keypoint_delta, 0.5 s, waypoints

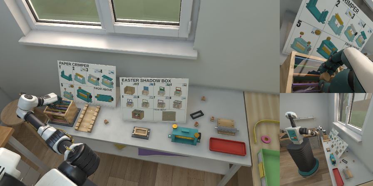R -617 1063 792, 10 99 9, 62 -13 77, 13, tips 15 33 123, 24 60 125, 5 62 125, -10 43 56, -22 41 51. Base. Camera 1202, -6 78 63, 100 7 0

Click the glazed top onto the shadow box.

R500496499508498511492501491t502519493i498489496m501489495r500499500l500500501 B500500500
